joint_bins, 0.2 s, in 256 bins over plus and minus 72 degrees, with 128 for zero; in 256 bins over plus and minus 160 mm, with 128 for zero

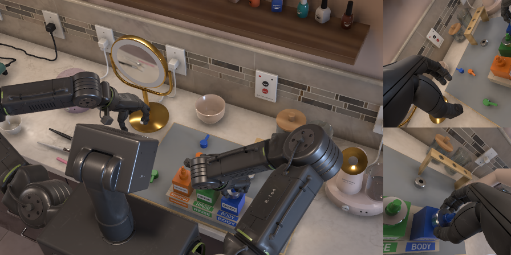R joints 113 17 -126 127 64 -82 141, 424 -70 992, 0 0 -100, 89 -45 0, 28, tips 13 19 104, 21 58 105, 5 59 105, -9 35 47, -18 35 43. L joints 134 75 -122 133 87 -58 30, 424 219 1129, 0 0 -100, -86 50 0, 44, tips 13 -11 105, 20 -67 106, 5 -67 105, -8 -34 56, -18 -33 49. Torso joints 776. Base. Camera -331 -415 2192, 57 34 -75, 46 -89 -6

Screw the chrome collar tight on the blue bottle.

128 128 128 128 128 129 128 40 127 123 129 128 131 129 128 130 129 128 128 128 128 128 128 128 128 128 128 128 128 128 140 128 128 128 128 128 128 128 128 128 128 128 128 128 128 128 128 128 128 128
